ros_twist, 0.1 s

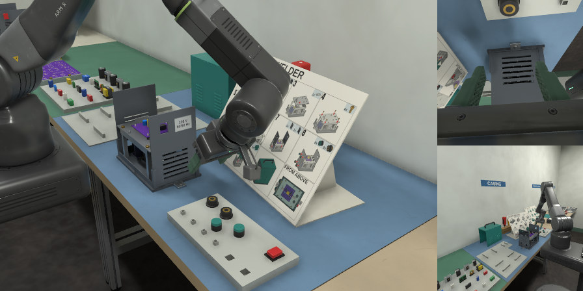R 377 -275 909, 0 66 -75, -100 0 0, 63. Base. Camera -54 -946 1339, 51 74 -44, 82 -57 0

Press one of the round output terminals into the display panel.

twist: {linear: {x: -0.021, y: -0.104, z: -0.114}, angular: {x: -0.49, y: 0.08, z: 0.08}}
gripper: {position: 0.038}
cmd_vel: {linear: {x: 0.000, y: 0.000}, angular: {z: 0.00}}
